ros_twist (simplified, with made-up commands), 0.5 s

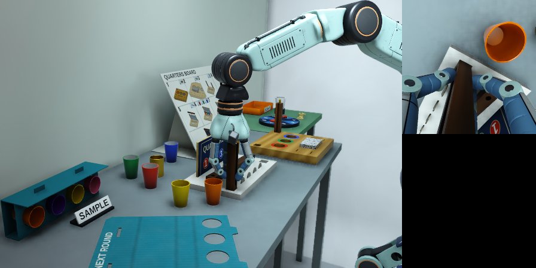R 453 463 54, 0 0 -100, 100 -6 0, 12, tips 0 -27 147, 7 5 145, -5 5 145. Base. Camera 139 1308 398, 40 -88 -26, -91 -42 1

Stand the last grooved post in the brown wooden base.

twist: {linear: {x: 0.002, y: -0.011, z: 0.047}, angular: {x: 0.00, y: 0.00, z: 0.05}}
gripper: {position: 0.012}
thumb: {thumb_x: 0.000, thumb_y: 0.014, thumb_z: -0.008}
index: {index_x: -0.016, index_y: -0.009, index_z: -0.016}
middle: {middle_x: 0.016, middle_y: -0.011, middle_z: -0.016}
cmd_vel: {linear: {x: 0.000, y: 0.000}, angular: {z: 0.000}}
